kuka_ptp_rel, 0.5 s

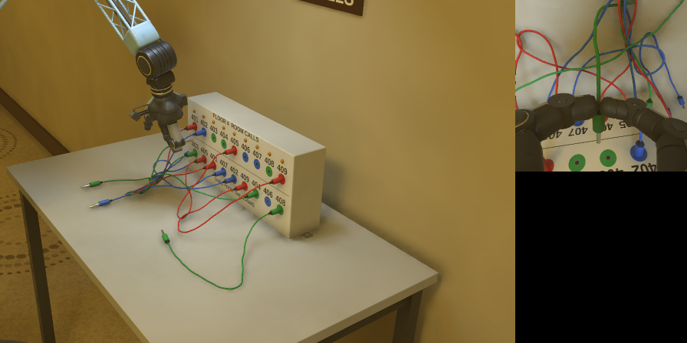R joints -40 49 -55 122 -100 -47 19, 652 2 172, 18 13 -98, -5 99 13, 0, tips 0 -15 158, 30 123 158, 0 8 160, -30 122 159. Torso joints 662. Base. Camera 136 -1589 888, 40 81 -43, 90 -43 3

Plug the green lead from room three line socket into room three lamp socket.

PTP_REL {A1 1.58, A2 1.15, A3 1.52, A4 -2.22, A5 -0.63, A6 -1.11, A7 -3.89}
GRIP(0.0)
